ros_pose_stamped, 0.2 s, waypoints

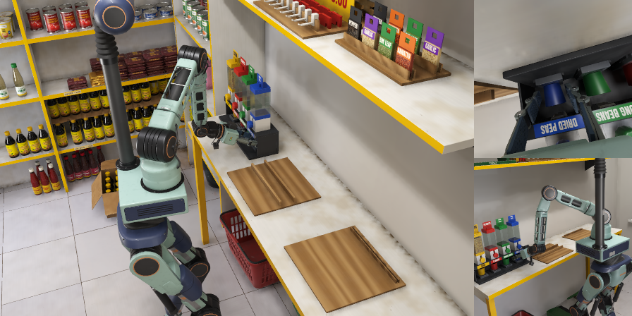R 472 394 52, 89 11 -45, -12 99 0, 60. Base. Camera -9 -1430 1226, 17 81 -56, 97 -23 -3
pose: {position: {x: 0.4720, y: 0.3941, z: 0.0524}, orientation: {x: -0.051, y: 0.851, z: 0.033, w: 0.522}}
gripper: {position: 0.0597}
base: {forward: 0.0000, left: 0.0000, turn_left: 0.000}

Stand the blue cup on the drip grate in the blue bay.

pose: {position: {x: 0.4472, y: 0.3908, z: 0.0564}, orientation: {x: -0.051, y: 0.851, z: 0.033, w: 0.521}}
